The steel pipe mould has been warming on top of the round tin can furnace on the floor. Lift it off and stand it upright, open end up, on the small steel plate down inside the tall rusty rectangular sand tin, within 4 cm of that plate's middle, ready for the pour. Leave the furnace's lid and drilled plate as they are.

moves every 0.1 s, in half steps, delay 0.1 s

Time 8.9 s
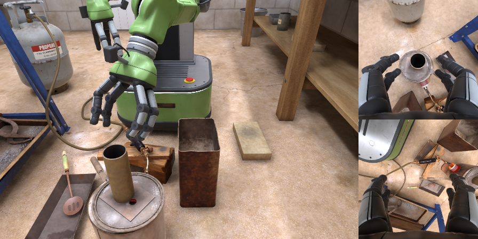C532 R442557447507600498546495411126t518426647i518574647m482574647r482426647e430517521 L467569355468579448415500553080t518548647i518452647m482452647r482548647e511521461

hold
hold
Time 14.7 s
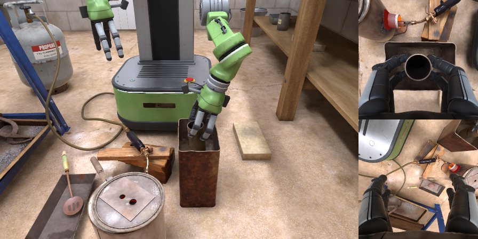C532 R443557447507600498546495411126t518426647i518574647m482574647r482426647e430518521 L510611402467594502503499600034t519524646i518475646m482474646r482526646e529535476

L502570502
L500550500
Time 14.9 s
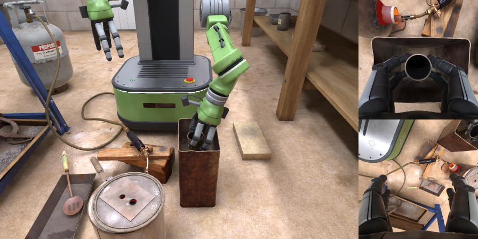C532 R443557447507600498546495411126t518426647i518574647m482574647r482426647e430518521 L510619402467594502503499600034t519524646i518475646m482474646r482526646e529536474

L500538502
L500522500i501524491m501524491r501476491
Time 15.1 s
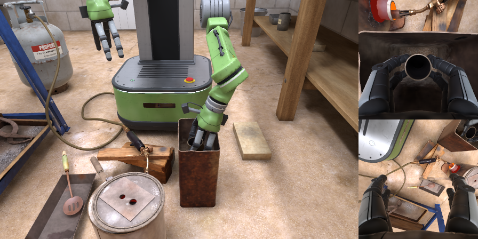C532 R443557447507600498546495411126t518426647i518574647m482574647r482426647e430518521 L510623402467594502503499600034t519524646i518475646m482474646r482526646e529536473

L502514502t499484494i501524491m501524491r501476491
Li501524491m501524491r501476491
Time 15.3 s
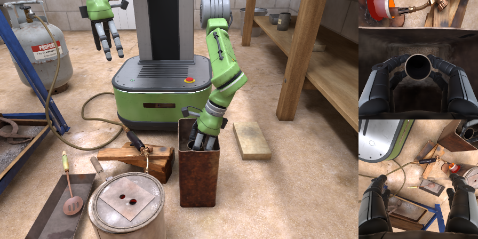C532 R443557447507600498546495411126t518426647i518574647m482574647r482426647e430518521 L510625402467594502503499600033t519524646i518475646m482474646r482526646e529536472

Li501523491m501524491r501476491
L500498500t499484495i501523492m501524492r501476492
